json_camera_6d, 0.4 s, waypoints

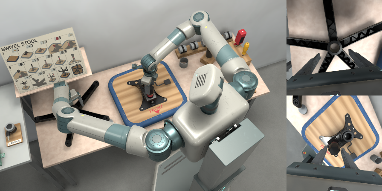R 39 -46 1854, 4 49 87, 40 -81 44, 60. L -435 89 1918, 4 49 87, 81 -52 26, 122. Base. Camera 1784, -4 -49 -87
{"right": {"position": [0.039, -0.046, 1.854], "rotation": [-0.917, -0.331, 0.223, 0.398, -0.808, 0.435], "gripper": 0.060}, "left": {"position": [-0.435, 0.089, 1.918], "rotation": [-0.584, -0.693, 0.422, 0.811, -0.525, 0.260], "gripper": 0.122}, "base": [0.000, 0.000, 0.000]}

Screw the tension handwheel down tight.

{"right": {"position": [0.040, -0.046, 1.854], "rotation": [-0.987, 0.156, -0.047, -0.159, -0.857, 0.490], "gripper": 0.060}, "left": {"position": [-0.434, 0.089, 1.918], "rotation": [-0.584, -0.693, 0.422, 0.811, -0.524, 0.261], "gripper": 0.122}, "base": [0.000, 0.000, 0.000]}
